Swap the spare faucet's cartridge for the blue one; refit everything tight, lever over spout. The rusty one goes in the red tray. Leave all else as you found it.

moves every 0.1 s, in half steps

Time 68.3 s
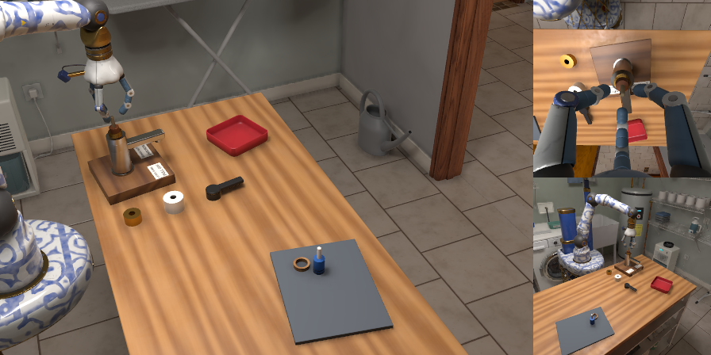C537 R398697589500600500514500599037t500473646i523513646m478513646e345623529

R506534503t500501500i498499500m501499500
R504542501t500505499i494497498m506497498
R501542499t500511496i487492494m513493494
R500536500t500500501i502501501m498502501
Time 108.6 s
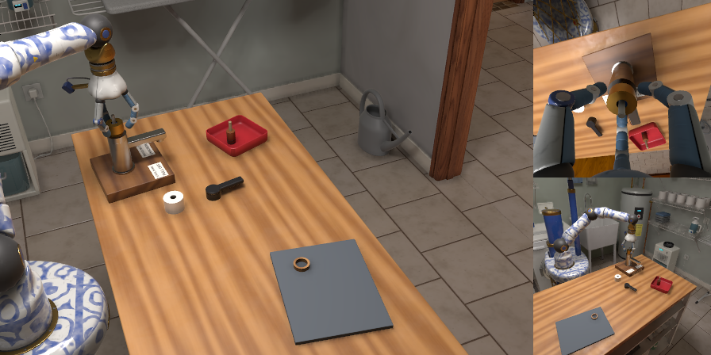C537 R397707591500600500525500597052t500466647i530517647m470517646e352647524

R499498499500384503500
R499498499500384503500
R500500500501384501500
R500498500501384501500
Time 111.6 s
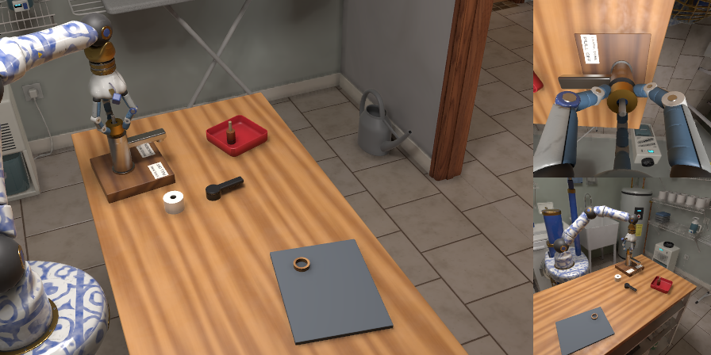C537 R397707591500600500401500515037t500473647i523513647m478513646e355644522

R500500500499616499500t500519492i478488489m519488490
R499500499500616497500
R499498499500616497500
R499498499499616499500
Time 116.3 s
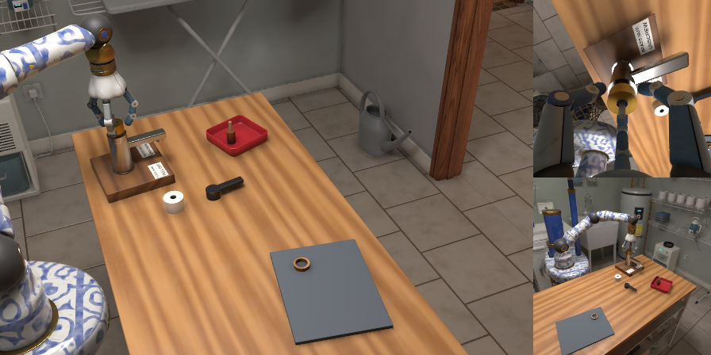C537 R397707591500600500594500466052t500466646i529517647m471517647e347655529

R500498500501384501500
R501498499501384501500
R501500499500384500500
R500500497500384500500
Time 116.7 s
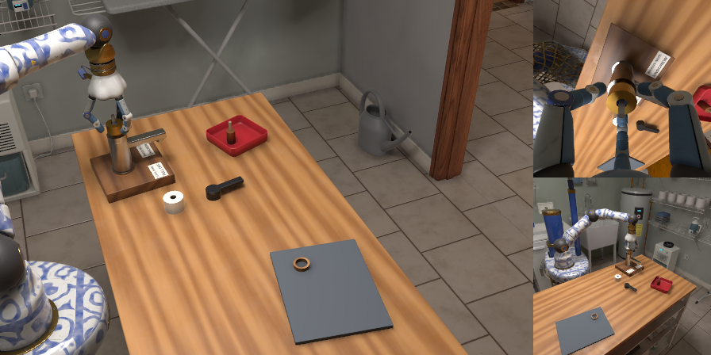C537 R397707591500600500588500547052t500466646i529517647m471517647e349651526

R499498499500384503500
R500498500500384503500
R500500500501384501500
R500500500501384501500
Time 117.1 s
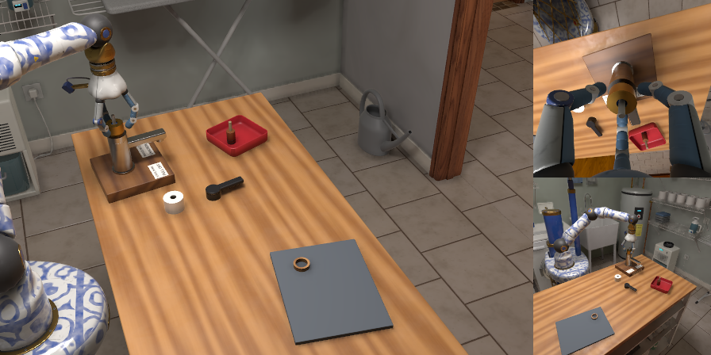C537 R397707591500600500525500597052t500466646i529517647m471517647e352647523

R500500500501384501500
R500498500499384501500
R501498499500384500500
R500498500501384501500e508490494
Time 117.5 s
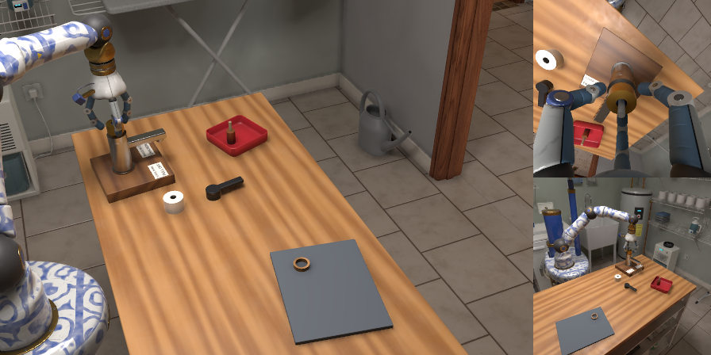C537 R397707591500600500445500583052t500466646i529517647m471517647e356643521

R499500499500386503500e503496497
R500500500500386503500e501498499
R500500500501384501500e503498497
R500498500501384501500e501498496
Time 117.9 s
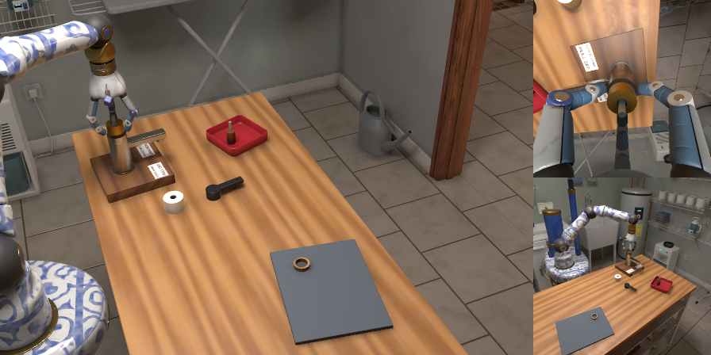C537 R397707591500600500401500516052t500466646i529517647m471517647e357643521

R499500499501384501500
R501500499501384501500
R501500499501408501500
R500498500500452500500
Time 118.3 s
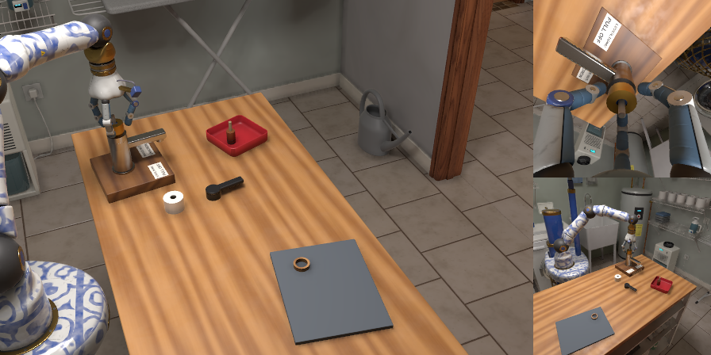C537 R397707590500600500419500442052t500466646i529517647m471517647e359641519

hold
hold
Rt500504500i496497500m504497500
hold
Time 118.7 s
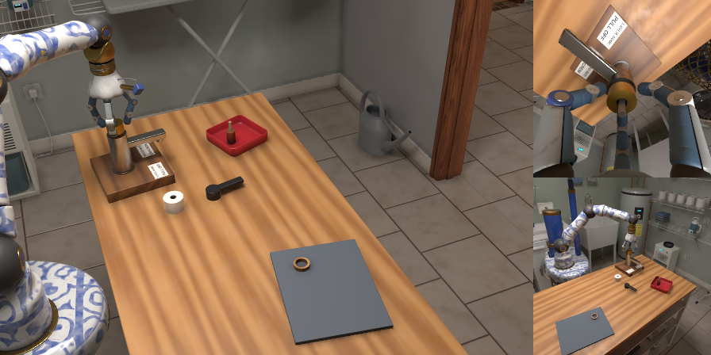C537 R397707591500600500422500437050t500467646i529517647m472517647e359641519

Ri496497500m504497500
Rt500504500i496498500m504498500
Ri496498500m504498500
Rt500504500i496498500m504498500
Rt500502499i496498498m504498498
Rt500508497i488493495m512493495
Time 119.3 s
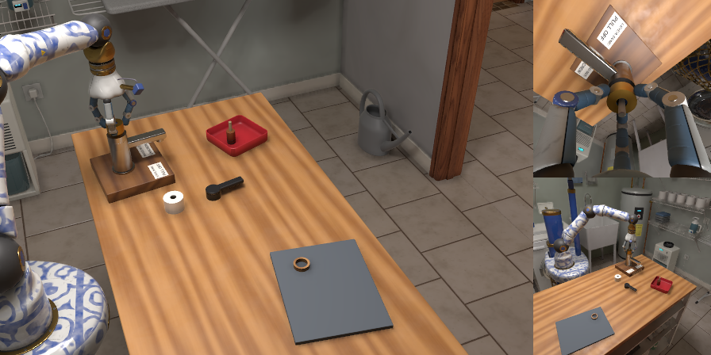C537 R397707591500600500422500437039t500472646i523514646m477513646e359641519

Rt500514494i481489490m519489490
Rt500516494i480488490m520488490
R500498500500524500500m520489490
R500498500500570500500
R501498499499602499500
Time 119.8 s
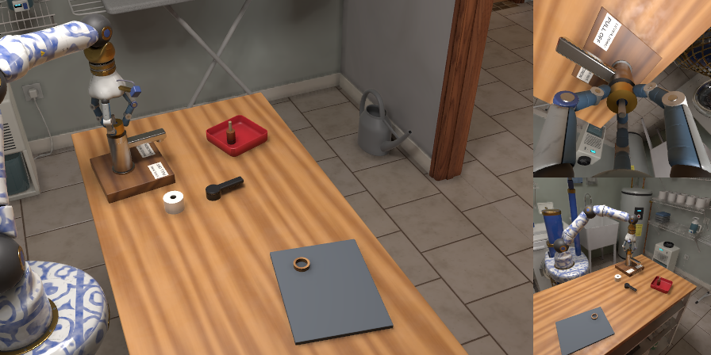C537 R397707591500600500410500456037t500473646i523512646m478513646e358642520

R501498499499614499500
R501498499499616499500
R500498497500616497500
R500498497499616499500
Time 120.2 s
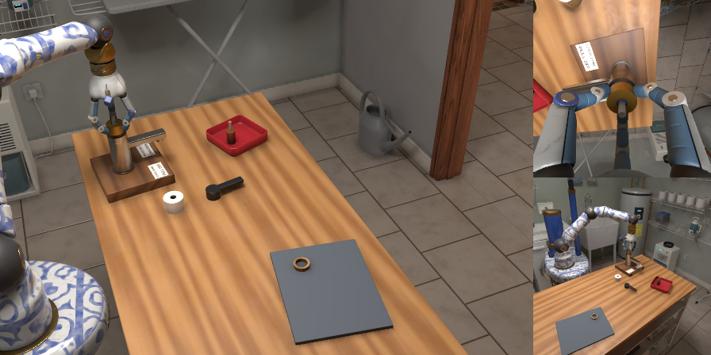C537 R397707591500600500406500535037t500473646i523512646m478513646e354645522

R500498497499618499500i480490490m518487490
R500498497499616499500
R499498499499616499500
R500498497499616499500
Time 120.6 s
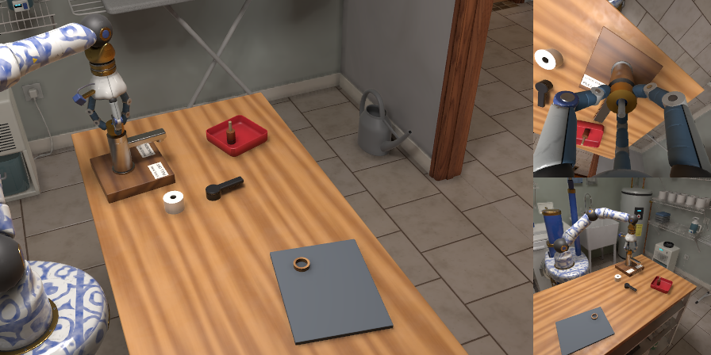C537 R397707591500600500463500593036t500473646i523513646m478513646e350649525

R500498497499616499500
R499498499499616499500
R499498499499616499500
R499498499499616499500
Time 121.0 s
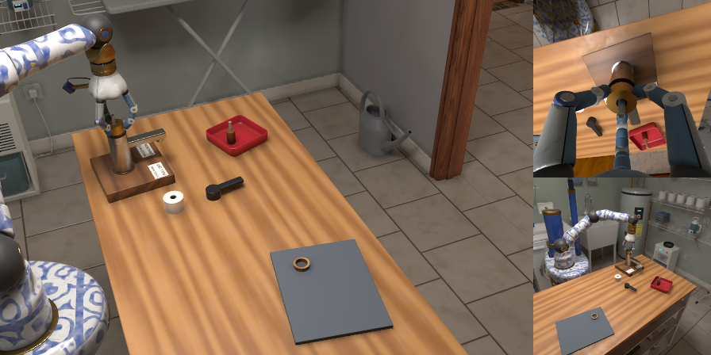C537 R397707591500600500544500590036t500473646i522513646m478513646e347654528

R499498499499616499500
R499498499501616499500
R499498499500616497500
R499498499499616499500
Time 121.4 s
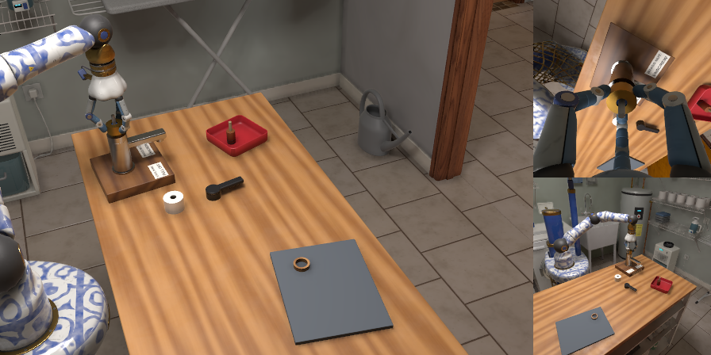C537 R397708590500600500596500528036t500473646i522513646m478513646e345658530

R500498500500616500500
R500498500500616500500
R499498501499618499500
R499500501499618499500
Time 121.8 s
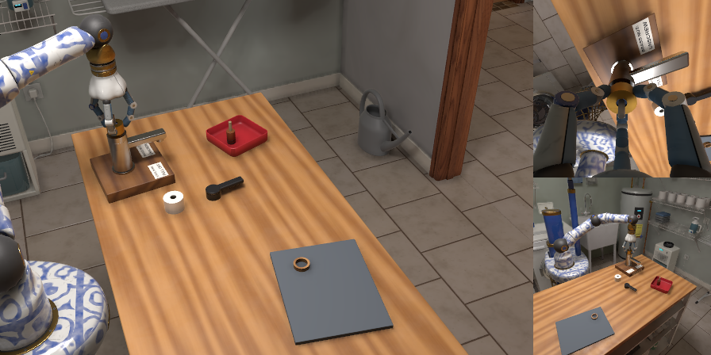C537 R397708590500600500585500447036t500473646i522513646m478513646e344662532

R499498501499616499500e499504501
R500498500499616499500
R500500500499616499500e501496499
R499500501499616499500
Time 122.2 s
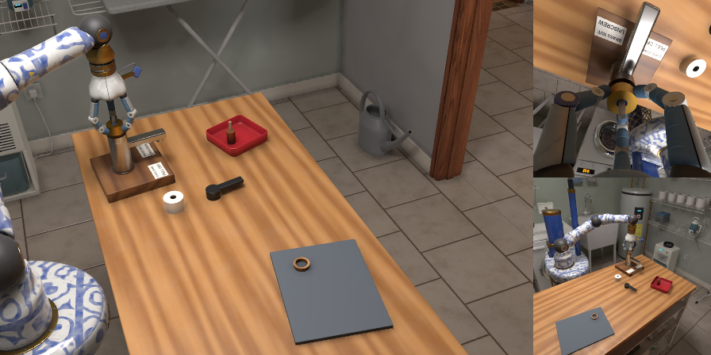C537 R397708590500600500518500402036t500474646i522513646m478513646e344663533

R500498500500616500500
R500500500499592499500
R500500500500548500500
hold
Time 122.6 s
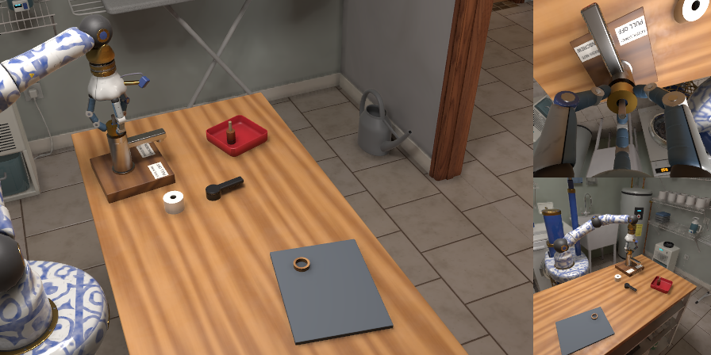C537 R397708590500600500458500409036t500474646i523513646m478513646e343665534

hold
Rt500511496i485492494m514490493
Rt500504499i495497498m505496498
Rt500499500i501500500m499500500
Rt500499500i501500500m499501500
Rt500498500i501501500m499501500
Rt500498500i501501500m498501500
Rt500496500i503502500m497502500
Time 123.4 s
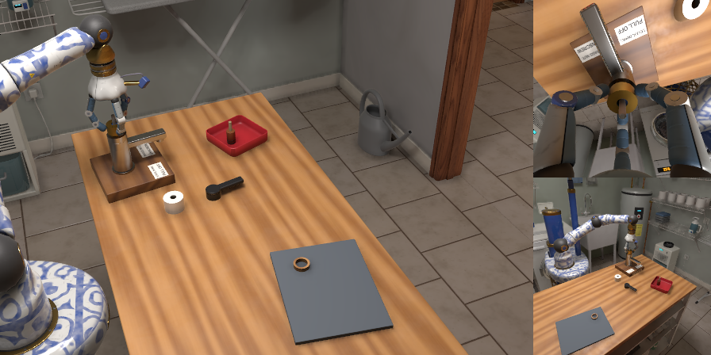C537 R397708590500600500457500410043t500470646i525515646m475515646e343665534

Rt500497500m497501500
Rm497501500
R500498500t500499500i502501500
R500498500500492500500t500499500m498501500
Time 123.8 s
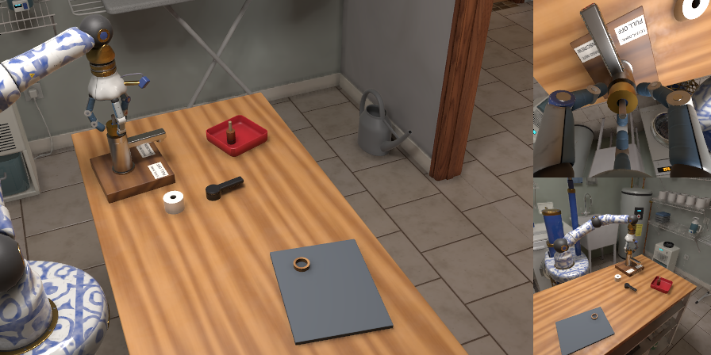C537 R397708591500600500458500409049t500468646i528516646m472516646e344665534

R500498500500454500500
R500500500500412500500t500499500
R500500500501390501500
R500498500501384501500
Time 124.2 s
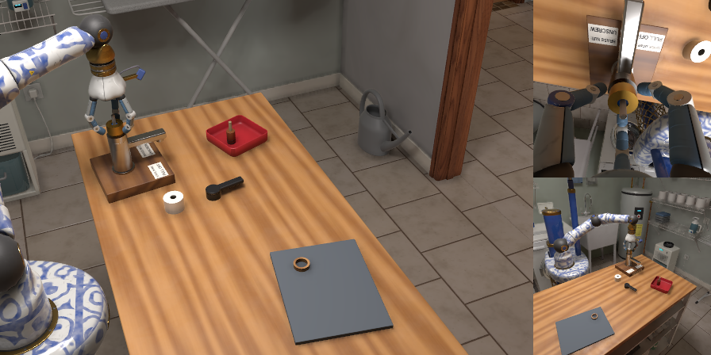C537 R397708591500600500518500402051t500467646i529517646m471517646e344662532

R501498499501384501500
R500500497501384501500
R501500499501384501500
R500500500501384501500
